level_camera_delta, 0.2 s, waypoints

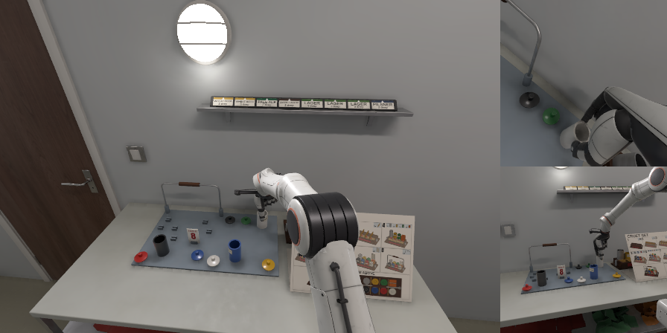R 57 691 780, 5 100 -2, 4 1 100, 26, tips 22 34 176, 21 100 178, 9 61 92, -14 58 82, -30 58 74. Base. Camera 785, 0 49 87, 100 0 0

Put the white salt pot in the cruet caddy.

R499486500500500500485t501516497i502485497m500501498r500501498l500501499 B500500500
